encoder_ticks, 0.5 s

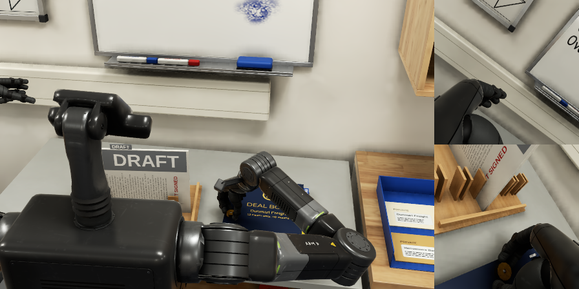R joints 48 53 -44 112 63 -70 10, 471 -209 928, -1 -1 -100, 81 58 -1, 25, tips 15 27 124, 24 67 125, 6 67 125, -9 40 60, -21 39 55. L joints 45 46 11 107 65 -77 74, 527 340 1252, 50 -81 -30, -85 -52 -1, 96, tips 15 12 123, 21 -106 124, 4 -106 125, -13 -107 122, -28 -104 102. Torso joints 302. Base. Camera -687 -277 1823, 86 8 -50, 9 -100 -1
2594,2654,1544,3324,2766,1248,2165,25,15,27,124,24,67,125,6,67,125,-9,40,60,-21,39,55,2565,2567,2172,3270,2793,1175,2895,96,15,12,123,21,-106,124,4,-106,125,-13,-107,122,-28,-104,102,302,0,0,2048

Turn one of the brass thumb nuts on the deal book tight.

2713,2551,1506,3022,3165,1042,1334,22,15,29,125,24,65,126,6,64,125,-10,40,66,-21,39,59,2565,2567,2173,3270,2793,1175,2895,96,15,12,123,21,-106,124,4,-106,125,-13,-107,122,-28,-104,102,302,0,0,2048
